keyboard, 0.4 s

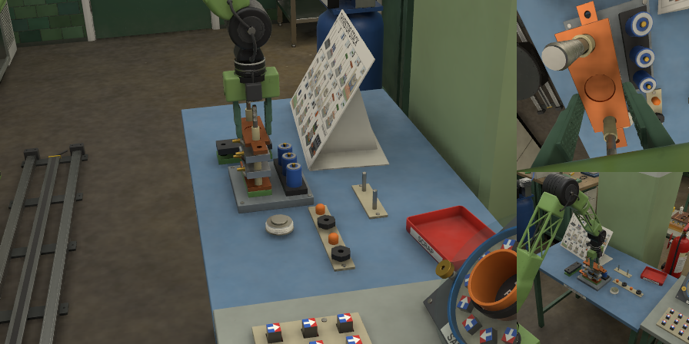R -42 647 1417, 0 100 0, 99 0 15, 52. Base. Camera 793, -2 46 89, 100 5 0

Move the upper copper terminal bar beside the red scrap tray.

> r49 x10
